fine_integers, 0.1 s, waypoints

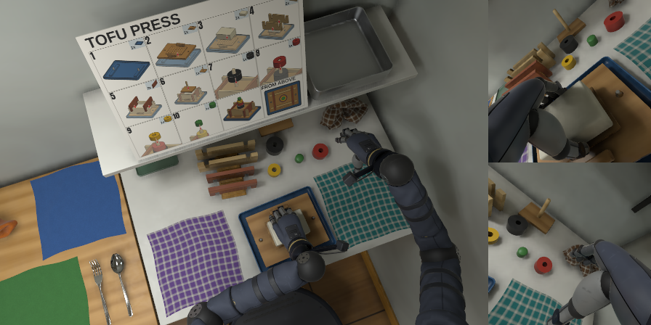R 551 -311 175, 0 0 -100, 100 0 0, 96, tips 15 -12 123, 21 106 124, 4 106 125, -13 107 122, -28 104 102. L 431 -100 53, 8 0 -100, -100 2 -8, 73, tips 16 -3 124, 22 -92 126, 4 -91 125, -12 -90 122, -28 -93 108. Base. Camera 341 84 1180, 28 -11 -96, -33 -94 1
55069,-31053,17494,-22212,-22207,7,9600,1492,-1203,12306,2112,10565,12424,394,10633,12532,-1256,10668,12163,-2816,10435,10223,43057,-10009,5272,-21617,22003,-809,7321,1583,-333,12450,2163,-9193,12557,397,-9113,12528,-1232,-9038,12160,-2826,-9286,10795,0,0,0

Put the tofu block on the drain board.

55058,-31042,17533,-22218,-22212,3,9600,1492,-1200,12307,2112,10562,12425,393,10631,12533,-1256,10666,12164,-2816,10434,10224,43067,-10031,5304,-21619,22003,-824,7785,1528,-59,12447,2161,-9443,12556,398,-9265,12528,-1230,-9353,12159,-2726,-9686,10595,-82,1,0
